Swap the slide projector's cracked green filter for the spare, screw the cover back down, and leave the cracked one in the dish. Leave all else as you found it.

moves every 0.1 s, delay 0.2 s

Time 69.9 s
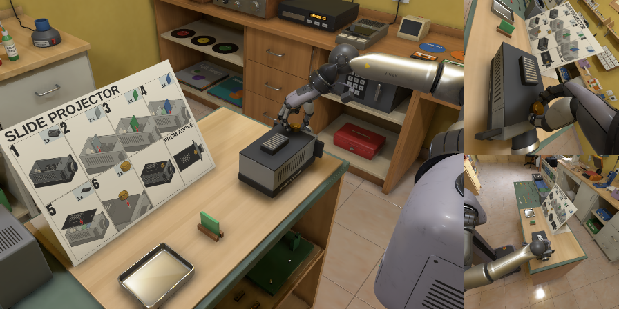C538 R539639460500600500400500492020t513524604i519557605m505557605r492534553e623594426

R498498500499425501500t498510497i500495499m500494498r500500498
R497497500499423502500t495508498m500493498r500500498
R496497500498422502500t493507498m500492497r500501498
R496498499498422501500
R496499498498422501500
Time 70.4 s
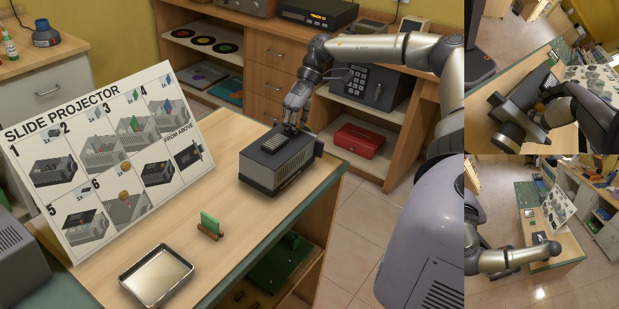C538 R540639460501600501447502415018t516526604i520556605m505558605r492534550e599578433

R496499498499422500500t492508497r500501498
R497499498499422499500
R498498497499422499500i500497499m500495499
R500498498500422499500t497509497m501497499e480484493
R502498499500422499500t500507498m501499500r500501500
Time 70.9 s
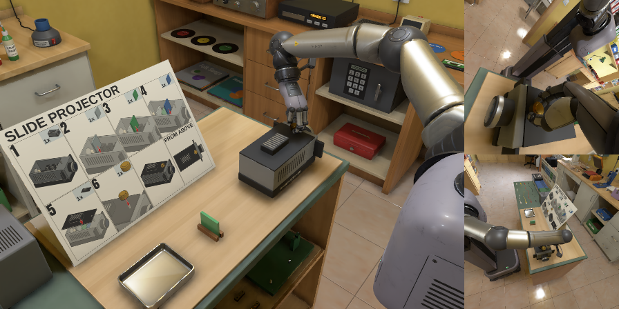C538 R538639460499600501545501411020t513523604i520557605m505555604r492536547e578576433

R502498500500422499500t501506499
R501498500500422499500t502507499i499496499e511477494
R501499500500423499500t503508498i499496499m500497499
R500499499500423499500t502510498
R500499498500423499500t500508498i500498500
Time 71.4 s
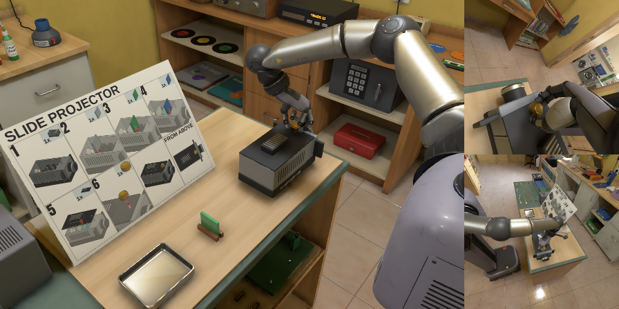C538 R538639460499600500600501493020t511523604i520557605m506556605r492537547e578568431

R500499498500423500500t498509498
R501499497500423500500t496510497i499498499m500495498
R502499496500423500500t494511497i499497499e570519499
R503499496500423500500t493511497m500496499e578538497
R502499497500423500500t493511497i500498500e583560493
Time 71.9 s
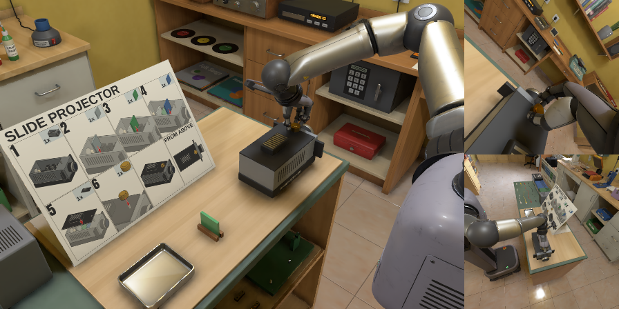C538 R538639460500600500558500582019t517524604i519554604m506556604r492537547e597566430

R501500497501426500500t491511497
R499499497501429501500m500497499e563601482
R497499498501430501500t494512496i500495499m500498499e544588479
R498498499501429501500t499512497i499491498m500495499
R501497501502441501500i499493498m500492498
